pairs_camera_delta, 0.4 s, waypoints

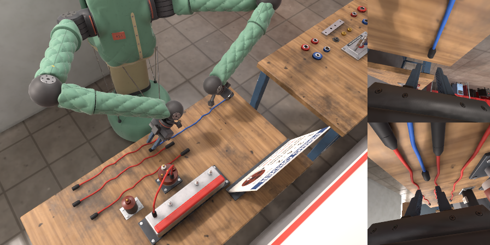R -150 100 1322, -51 73 45, 62 67 -41, 32. L 237 -158 1479, 50 6 86, -62 -67 41, 35. Base. Camera 1242, 0 -52 -85

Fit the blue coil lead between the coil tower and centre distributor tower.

R: position x=+0 y=+23 z=+38 | L: position x=-1 y=+24 z=+38 | base forward=+0 left=+0 turn_left=+0.0
